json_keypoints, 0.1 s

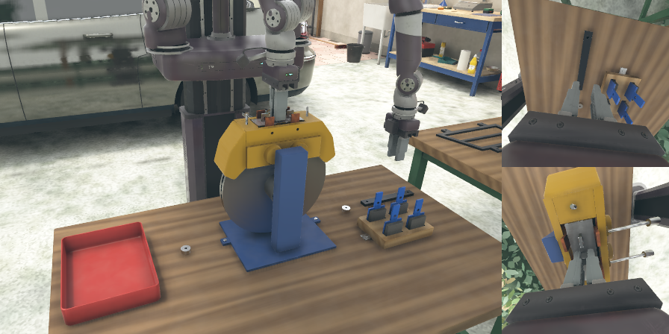R 373 5 1053, 1 0 -100, -100 -1 -1, 11. L 352 423 867, 2 0 -100, 100 -1 2, 24. Base. Camera 1196 -398 1377, -82 33 -46, 37 93 1
{"right": {"points": [371.7, 5.2, 1173.2, 388.8, 5.5, 1053.4, 357.6, 5.3, 1053.0]}, "left": {"points": [350.3, 422.1, 986.9, 374.3, 422.4, 867.2, 330.1, 422.7, 866.6]}, "base": [0.0, 0.0, 0.000]}

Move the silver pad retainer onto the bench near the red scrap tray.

{"right": {"points": [371.9, 5.1, 1191.5, 383.4, 5.5, 1071.6, 363.2, 5.3, 1071.4]}, "left": {"points": [377.7, 391.3, 1002.7, 400.6, 391.4, 882.9, 356.4, 391.6, 882.6]}, "base": [-0.1, 0.0, 0.000]}
